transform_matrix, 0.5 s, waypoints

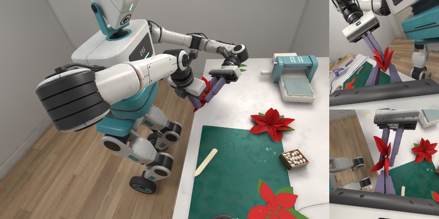R 364 -80 886, 16 28 -94, 88 -48 1, 2. L 389 -40 886, -49 -81 -31, -72 58 -38, 28. Camera 460 -574 1380, -31 64 -70, 95 27 -18
right matrix: 0.449 0.879 0.164 0.364 0.831 -0.478 0.284 -0.080 0.328 0.009 -0.945 0.886; gripper: 0.002
left matrix: -0.490 -0.718 -0.494 0.389 -0.032 0.581 -0.813 -0.040 0.871 -0.382 -0.308 0.886; gripper: 0.028

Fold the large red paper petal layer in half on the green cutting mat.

right matrix: 0.435 0.856 0.278 0.361 0.719 -0.517 0.465 -0.080 0.542 -0.003 -0.840 0.874; gripper: 0.000
left matrix: -0.488 -0.717 -0.497 0.389 -0.036 0.585 -0.810 -0.040 0.872 -0.378 -0.312 0.886
